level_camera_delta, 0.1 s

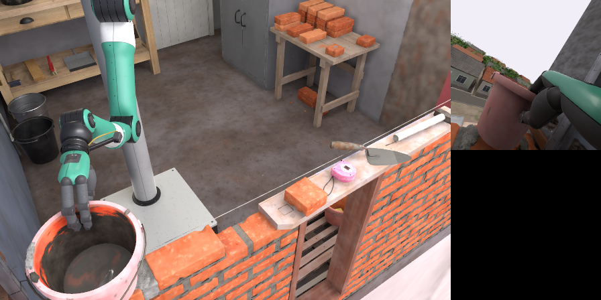R -343 671 547, 11 77 -63, 10 -64 -76, 11, tips 21 37 154, 30 69 154, 5 69 154. Camera 910, -2 65 76, 100 3 0

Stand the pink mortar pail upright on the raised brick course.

R491513494499501499489t509535487i499491497m500495497
